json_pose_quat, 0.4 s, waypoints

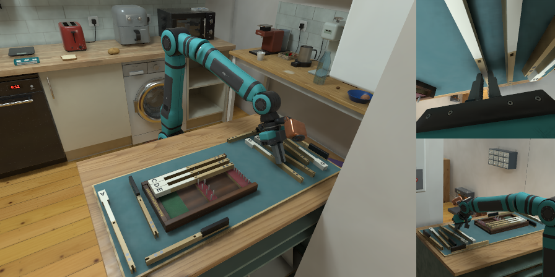R 737 259 926, 53 11 -84, -20 98 0, 12. Camera 1342 -302 1520, -77 33 -55, 36 93 4
{"arm": {"position": [0.737, 0.259, 0.926], "rotation": [0.283, -0.098, 0.954, 0.028], "gripper": 0.012}}

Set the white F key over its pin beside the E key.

{"arm": {"position": [0.737, 0.258, 0.949], "gripper": 0.000}}
